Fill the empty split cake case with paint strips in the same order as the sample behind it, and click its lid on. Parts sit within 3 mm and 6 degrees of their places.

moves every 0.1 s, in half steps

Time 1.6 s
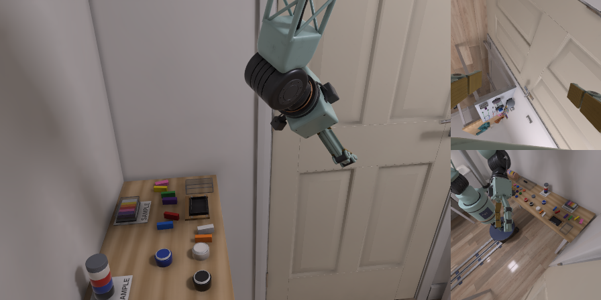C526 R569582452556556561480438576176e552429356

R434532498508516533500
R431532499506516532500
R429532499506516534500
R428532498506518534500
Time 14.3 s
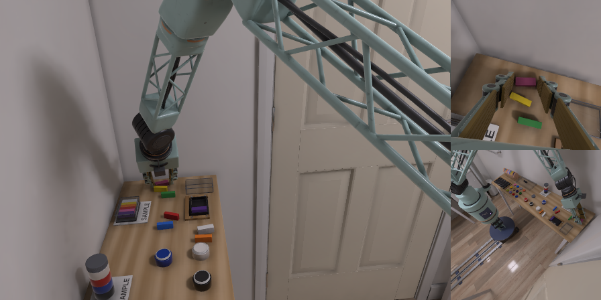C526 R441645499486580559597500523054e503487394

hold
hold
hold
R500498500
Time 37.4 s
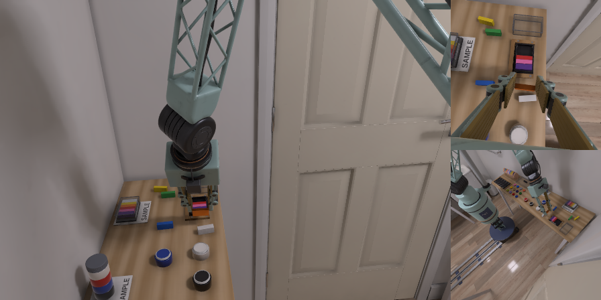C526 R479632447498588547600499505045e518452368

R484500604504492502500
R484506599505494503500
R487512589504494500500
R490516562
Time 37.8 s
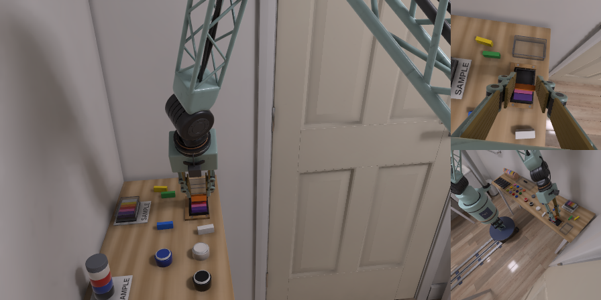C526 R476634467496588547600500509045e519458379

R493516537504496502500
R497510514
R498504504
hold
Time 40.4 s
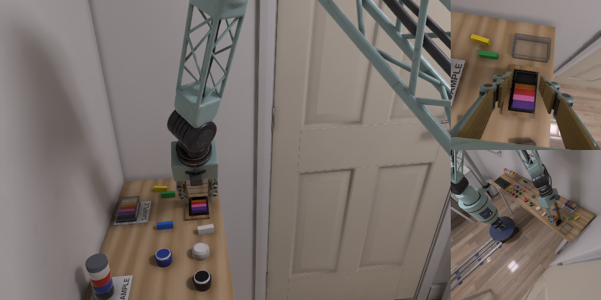C526 R475642469495587549599500510062e517465384

R500486500
R496472504
R476460517501504498500
R452458534503510499500
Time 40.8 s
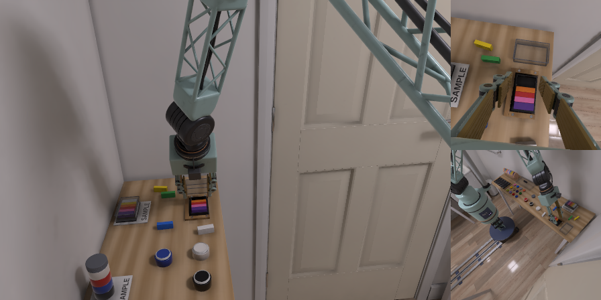C526 R474637470495587549600500509062e518462382

R429470545503512499500
R420484554504514500500
R413496559504514500500
R413502559506512501500
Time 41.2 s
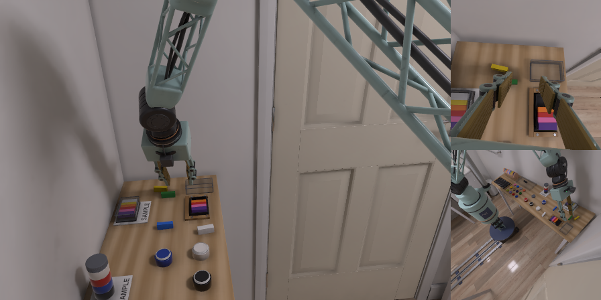C526 R457633481501587550600499499062e509470383

R418508558508510502500
R426514550508508502500
R450516538508506502500
R473518522507504504500
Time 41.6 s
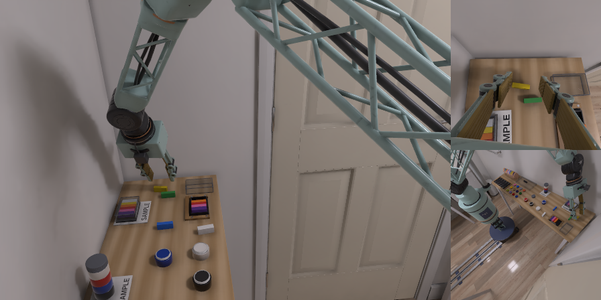C526 R442635491506586551600498492062e499483386

R490512511505502503500
hold
R499500502
hold
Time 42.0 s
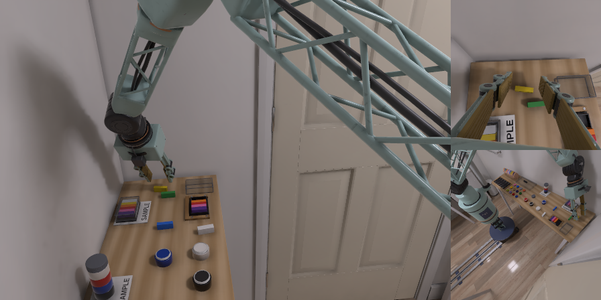C526 R441637492505585553600499491062e498485387

R500502500
R500512500
R500524500
R500530500
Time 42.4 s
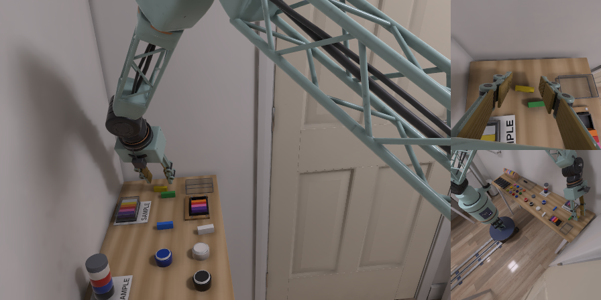C526 R441640492505585553600500491062e497486388

R501526498
R501516498
hold
hold
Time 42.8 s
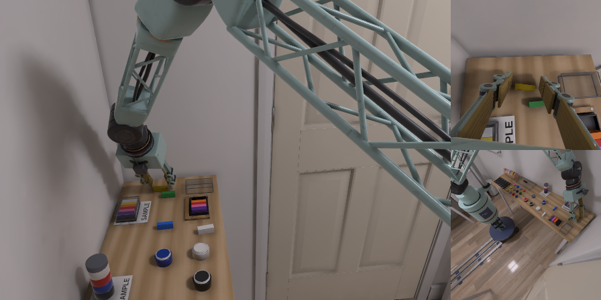C526 R441643492505585553600500491062e496488388

R500500500
R500502500500500500478
hold
hold
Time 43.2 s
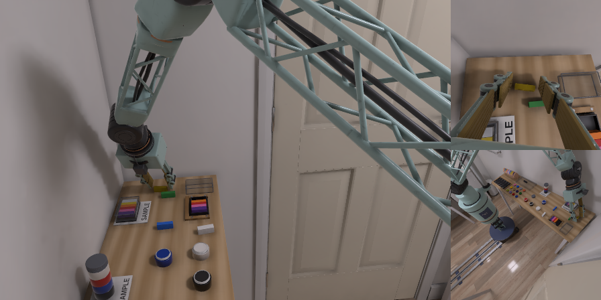C526 R441643492505585553600500491055e496488388

hold
hold
hold
R500496500
R500484500
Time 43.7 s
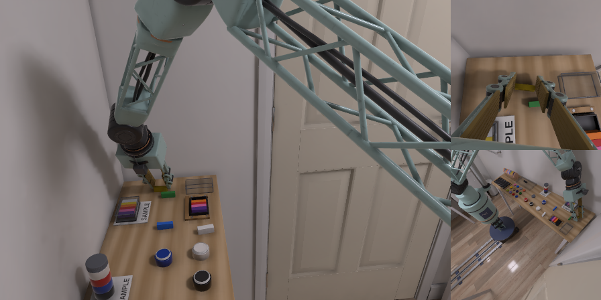C526 R441643492505585553600500491045e496488388

R504470497
R521456488500496500500
R542448478500492500500
R565458463497490501500
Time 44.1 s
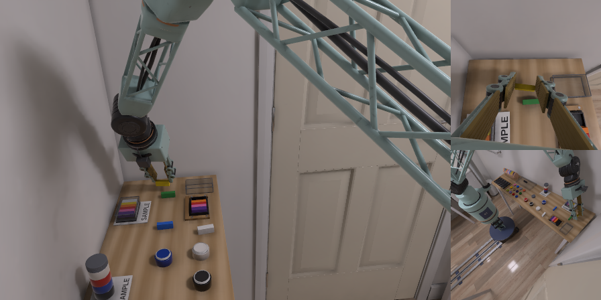C526 R445635490503584554600500494045e501479385

R581478453496488498500
R591496451498488499500
R592502450498488499500
R587512451497490496500
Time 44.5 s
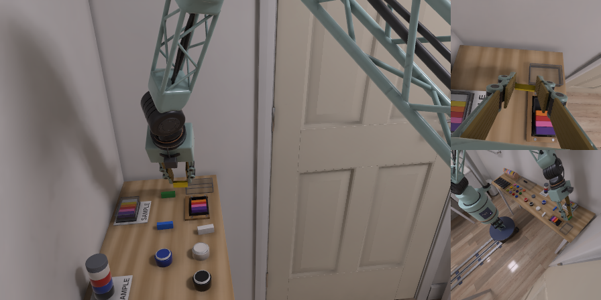C526 R463632479496584555600502504045e513465382

R578518456496492496500
R554522471497494496500
R532524485
R512518495
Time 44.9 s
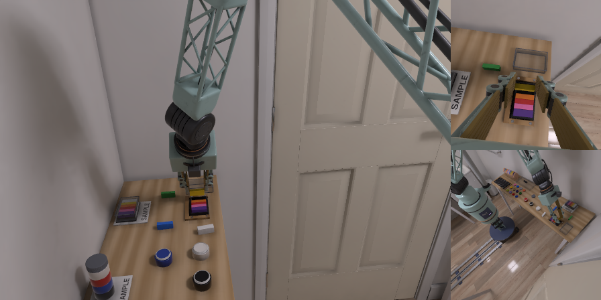C526 R475635473494584554599501510045e518462382

R504508497498500499500
hold
hold
hold
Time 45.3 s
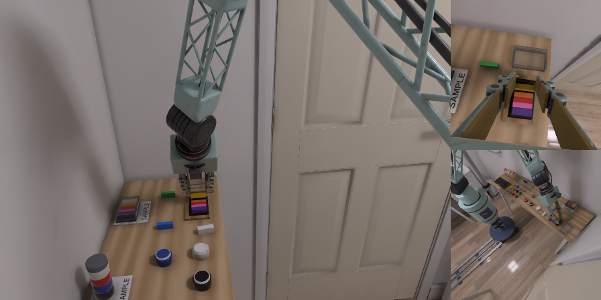C526 R475636472494585553599500510045e518462383

R500504500
R500508500
R500510500
R500512500
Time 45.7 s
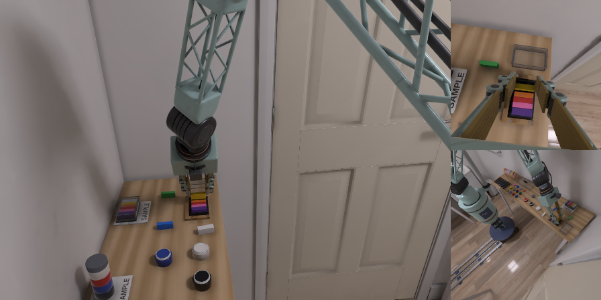C526 R475638472494585553600500510045e517463383

R500512500
R501510498
R501510498
R499510497
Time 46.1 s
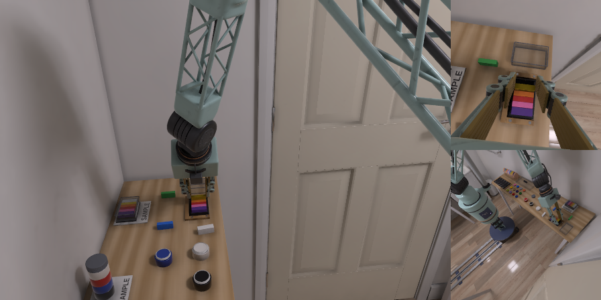C526 R475640472494585553599500510045e516465384

R499512497
R502510496
hold
R500502500
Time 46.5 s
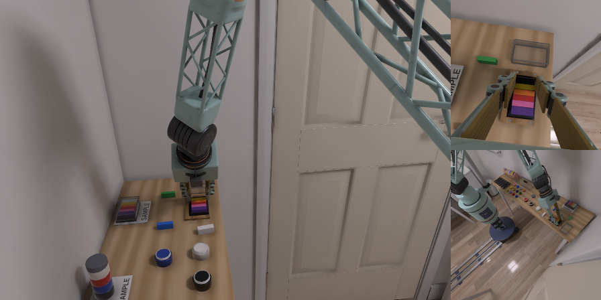C526 R475642472494585553599500510045e516466385

hold
hold
R500500500500500500517
hold
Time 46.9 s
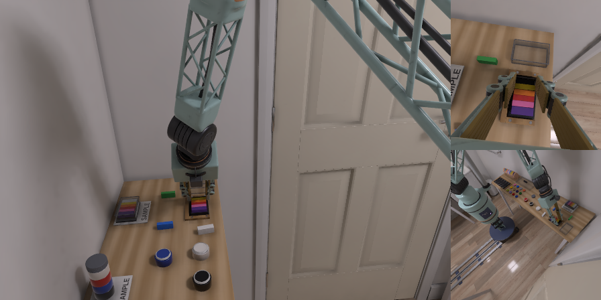C526 R475642472494585553600500510045e516466385

hold
hold
hold
hold
R500498500
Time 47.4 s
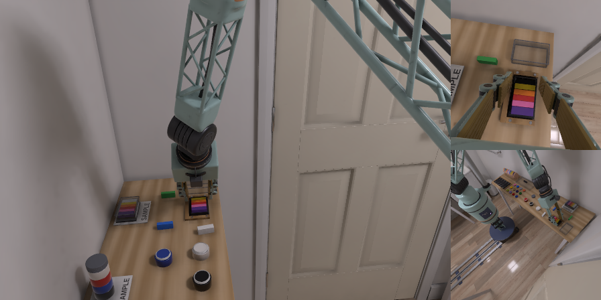C526 R475642472494585553599500510062e516466385

R501484498
R502468492
R508456466498496499500
R514458436496492498500
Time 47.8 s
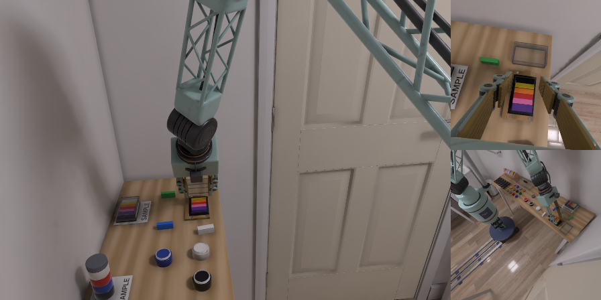C526 R476637469494585553599500511062e518461381

R520472410496490498500
R524490398496488498500
R524506398495488497500
R522514406494490499500
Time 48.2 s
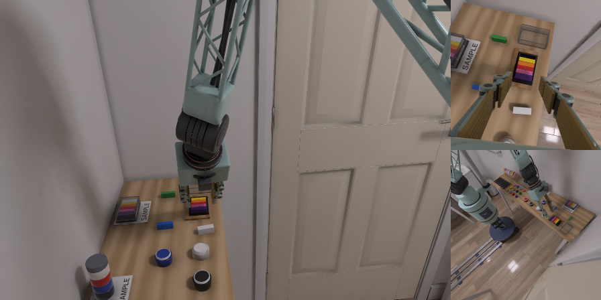C526 R480633448490586551598500520062e521452371

R518524433494494499500
R512528461495496497500
R505520485
R503508495
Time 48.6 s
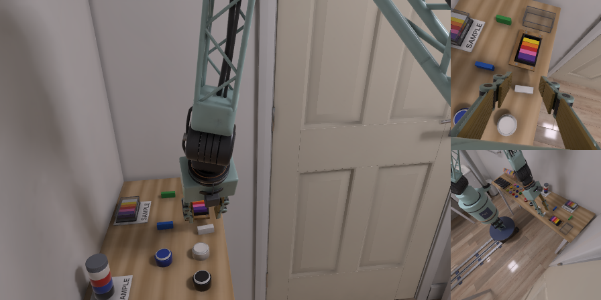C526 R483637439488587549597500523062e519452370

hold
hold
R500512500
R500524500
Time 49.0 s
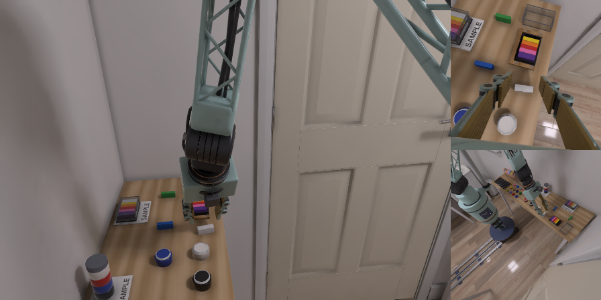C526 R483638438489587548597500523062e519452370

R499532502
R500526500
R500516500
hold
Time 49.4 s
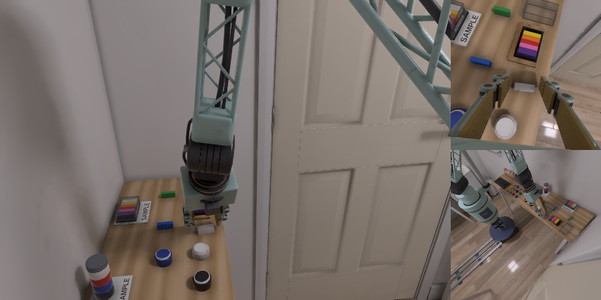C526 R483643439489587548597500523062e516457373

hold
hold
R498500499500500500478
hold
hold
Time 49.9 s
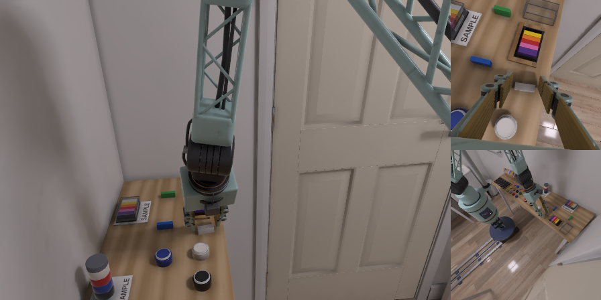C526 R482643438489587548597500523052e516457373

hold
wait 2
R502498501
R502486501
R501472503
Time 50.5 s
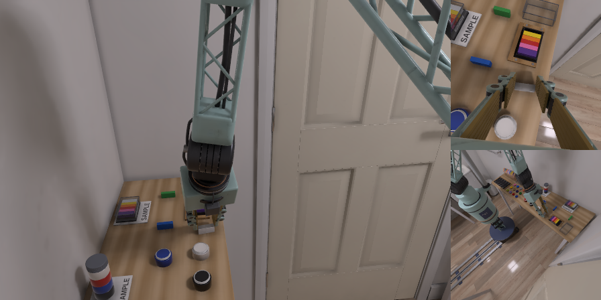C526 R483642439489587548597500523045e517456373

R496456518500502500500
R490448542500506500500
R486460569498508499500
R481478589500510500500
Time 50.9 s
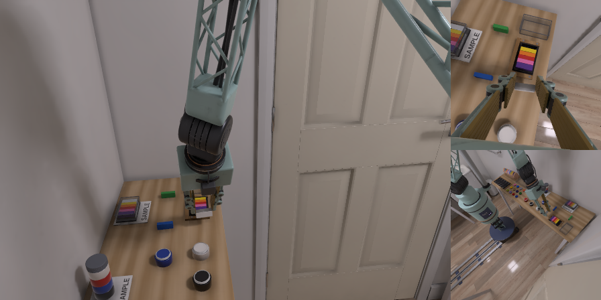C526 R481633447491587548598500520045e522451371

R479496601502510501500
R481500598504510502500
R480502595505508503500
R483510583504506500500
